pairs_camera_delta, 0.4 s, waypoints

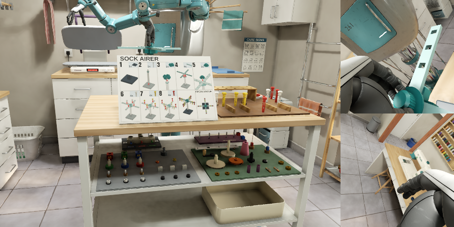R -655 -634 1824, -2 96 27, -59 21 -78, 96, tips 15 -12 123, 21 106 124, 4 106 125. L -112 -386 1423, -2 96 27, -18 27 -95, 25, tips 17 -27 124, 24 -68 125, 6 -66 125. Base. Camera 1208, 2 -96 -27

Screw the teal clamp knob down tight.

R: position x=+0 y=+0 z=+0 | L: position x=+0 y=+0 z=+0 rotation rx=-0.3 ry=+10.0 rz=+2.8 grip=-16 thumb thumb_x=+0 thumb_y=-29 thumb_z=-11 index index_x=-2 index_y=+15 index_z=-4 middle middle_x=+0 middle_y=+12 middle_z=-5
